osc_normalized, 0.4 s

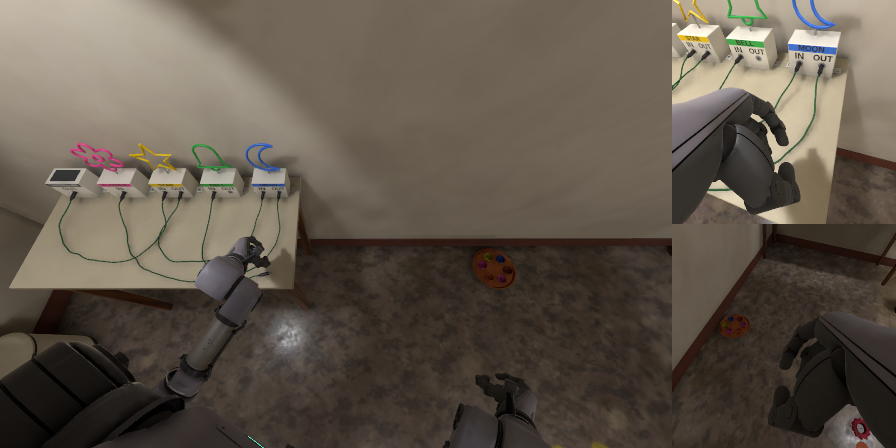R 333 -324 140, 31 33 -89, 39 -90 -20, 9, tips 16 30 108, 22 64 109, 5 43 74, -11 40 66, -27 38 59. L 323 329 130, 31 -32 -89, -40 -90 19, 9, tips 16 -29 108, 22 -63 110, 5 -43 74, -11 -40 66, -27 -38 60. Base. Head 29 64. Camera 215 29 832, 38 21 -90, 48 -87 0

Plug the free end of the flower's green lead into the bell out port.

[0.000, 0.000, 0.000, 0.000, 0.000, 0.000, 0.81, 0.000, 0.000, 0.000, 0.000, 0.000, 0.000, 0.000, 0.000, 0.000, 0.000, 0.000, 0.000, 0.000, 0.000, 0.000, -0.290, 0.192, -0.358, 0.109, -0.142, -0.014, 0.80, 0.000, 0.000, 0.000, 0.000, 0.000, 0.000, 0.000, 0.000, 0.000, 0.000, 0.000, 0.000, 0.000, 0.000, 0.000, 0.000, 0.000, 0.000, 0.000, 0.000]
